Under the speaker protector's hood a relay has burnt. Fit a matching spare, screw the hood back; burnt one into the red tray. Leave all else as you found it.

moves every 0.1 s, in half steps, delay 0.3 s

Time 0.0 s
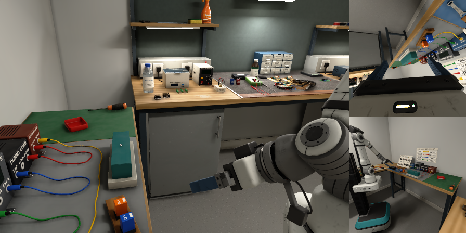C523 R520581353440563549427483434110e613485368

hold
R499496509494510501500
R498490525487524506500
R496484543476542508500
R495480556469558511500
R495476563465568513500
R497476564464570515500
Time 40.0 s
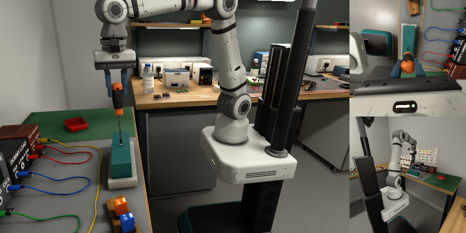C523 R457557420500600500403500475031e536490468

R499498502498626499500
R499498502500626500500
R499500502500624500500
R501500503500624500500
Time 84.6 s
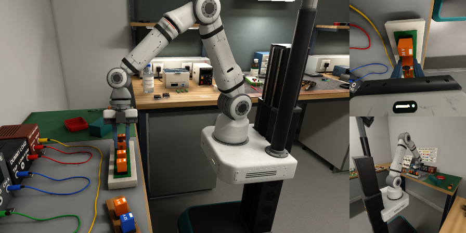C523 R456607427504594467598503521027e522495471

hold
hold
hold
hold
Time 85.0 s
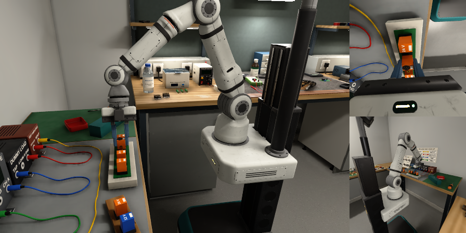C523 R455604427507594468598500522027e522495471

hold
R500502500
hold
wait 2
R501474498
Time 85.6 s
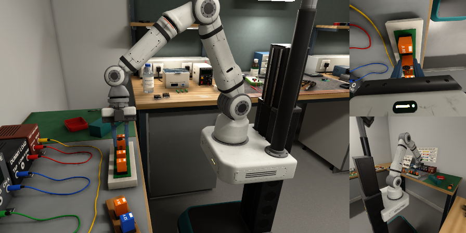C523 R455605427507594468598500522027e522495471

R500448500502502501500
R493430507502506504500
R481434519505512508500
R451458547511530516500
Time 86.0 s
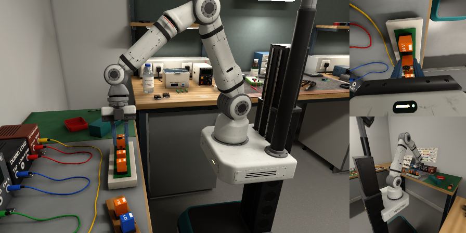C523 R455602427507594468598500522027e523494471

R423484574517548525500
R407496592518558528500
R405500596516560527500
R406500594512558522500
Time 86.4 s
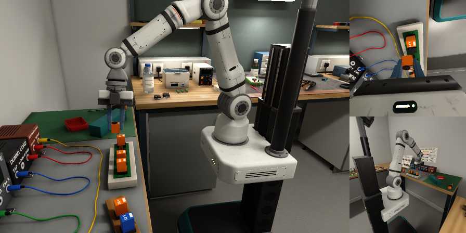C523 R450591431498596471599505511027e529491474

R409500593505556515500
R409500593496554509500
R411504593492552505500
R414508589488550500500
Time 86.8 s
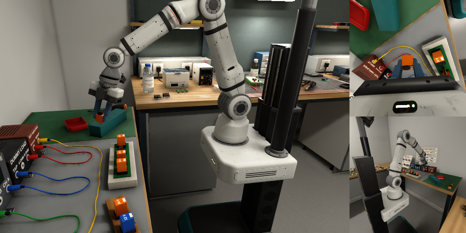C523 R429591452471595490592524468027e528492477

R416516589487548499500
R419524586483544496500
R421530582482542495500
R423538579478540493500
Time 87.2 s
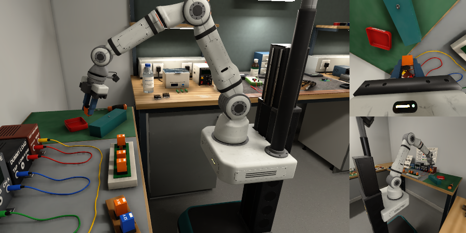C523 R411592471467594495574522436027e517496480

R428544575475538494500
R442538560480530494500
R458526542486520496500
R480512520494510498500
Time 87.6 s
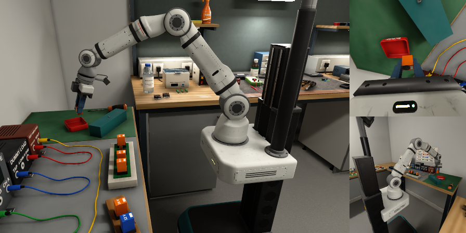C523 R395599487469595491552509415027e501506487

hold
hold
R501498498
R498502499
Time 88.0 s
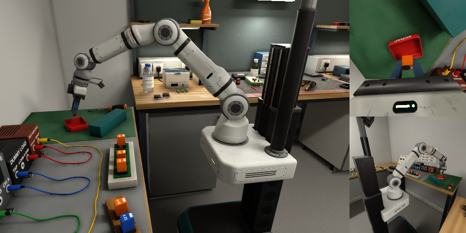C523 R388604495471595486541500409027e492515493

R494520501
R493542503
R493552503
R497546501
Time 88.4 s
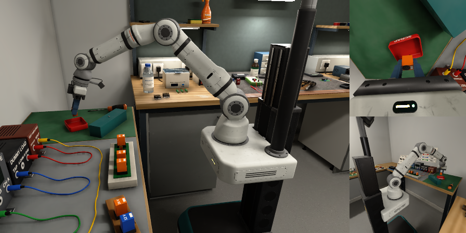C523 R388604495470595487541500409027e492515493

R500532500
R500518500
R500508500
R500504500
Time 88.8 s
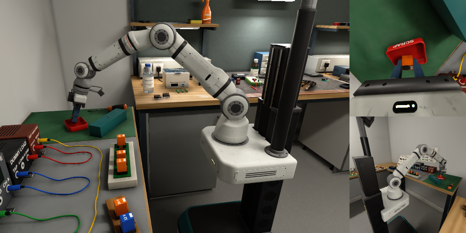C523 R386614495470595487541500409027e488519494

hold
R502502501
hold
hold
R500502500500500500511
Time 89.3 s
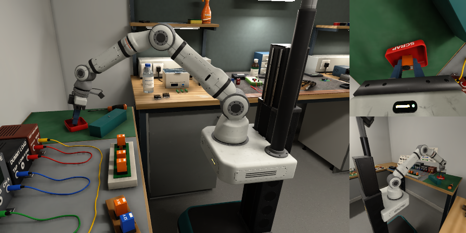C523 R386616495470595487541500409027e487520494

hold
hold
hold
hold
hold
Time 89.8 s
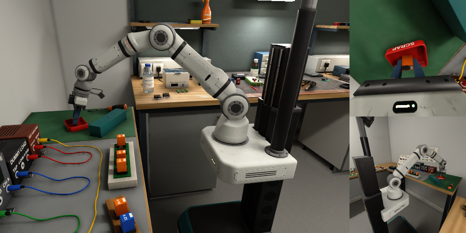C523 R387616495470594487541500409032e487520494

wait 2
R500472500
R502448497500500500510
R509432487502496501500
R520438470506490502500
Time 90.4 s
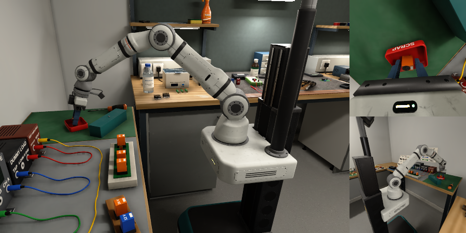C523 R387616495470595487541500409038e487520494

R537454438509482504500
R555468412513474506500
R563476398516468508500
R562478397517466506500
